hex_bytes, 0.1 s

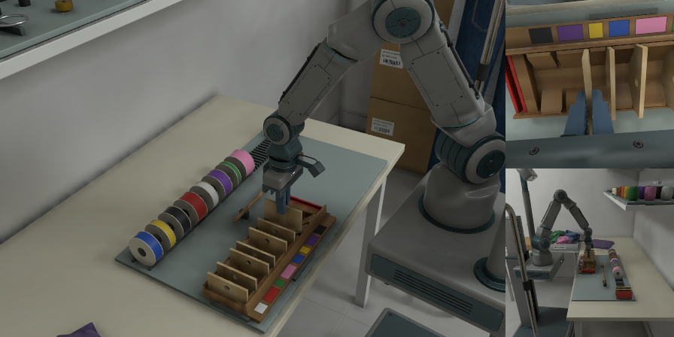R 57 783 967, 0 100 -1, -52 0 -85, 5. Base. Camera 897, -1 57 82, 100 2 0

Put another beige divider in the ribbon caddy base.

7FC80181D800800800FF8800800800
